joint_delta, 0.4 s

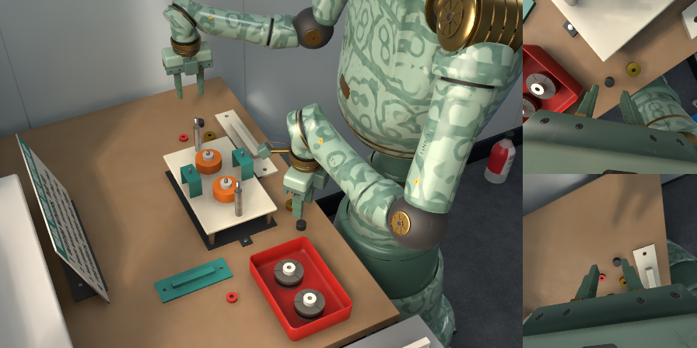R joints 18 0 13 85 133 124 25, 431 -315 89, 1 -1 -100, -99 -15 -1, 40. L joints 18 26 -68 112 60 -113 69, 239 90 69, 2 0 -100, -60 -80 -1, 40. Torso joints 466. Base. Camera 487 1001 1059, -13 -71 -69, -98 17 0

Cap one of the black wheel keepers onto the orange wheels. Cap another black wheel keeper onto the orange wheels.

R501500500499499500501500 L500500500500500501499500 B500504473
